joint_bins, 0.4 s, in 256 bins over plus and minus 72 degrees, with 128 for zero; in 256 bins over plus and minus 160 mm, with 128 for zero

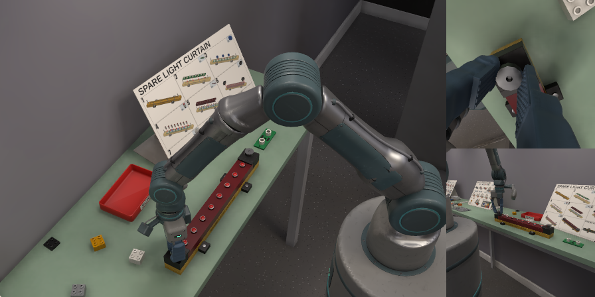R joints -21 40 105 -1 36 158, 541 188 69, 0 -1 -100, 69 -72 1, 24. Torso joints 245. Base. Camera 75 899 1276, 30 -64 -71, -91 -42 0

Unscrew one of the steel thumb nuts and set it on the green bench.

127 129 126 128 129 76 0 128 128 128 128
